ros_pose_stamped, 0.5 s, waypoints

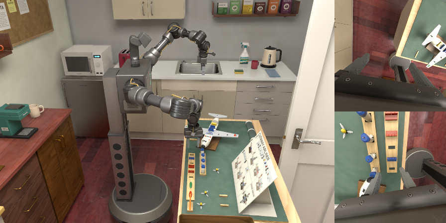R 435 -296 114, 0 0 -100, -99 -16 0, 51. L 524 355 384, 0 0 -100, 0 -100 0, 110. Base. Camera 377 -1685 1080, -6 88 -46, 100 6 -2
right_pose: {position: {x: 0.4348, y: -0.2962, z: 0.1144}, orientation: {x: -0.762, y: 0.648, z: 0.001, w: 0.002}}
right_gripper: {position: 0.0508}
left_pose: {position: {x: 0.5238, y: 0.3546, z: 0.3841}, orientation: {x: 1.000, y: 0.000, z: 0.000, w: 0.000}}
left_gripper: {position: 0.1100}
base: {forward: 0.0000, left: 0.0000, turn_left: 0.000}

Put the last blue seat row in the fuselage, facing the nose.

right_pose: {position: {x: 0.4255, y: -0.3120, z: 0.0786}, orientation: {x: -0.695, y: 0.719, z: -0.001, w: -0.001}}
left_pose: {position: {x: 0.5242, y: 0.3548, z: 0.3836}, orientation: {x: 1.000, y: 0.000, z: 0.000, w: 0.000}}
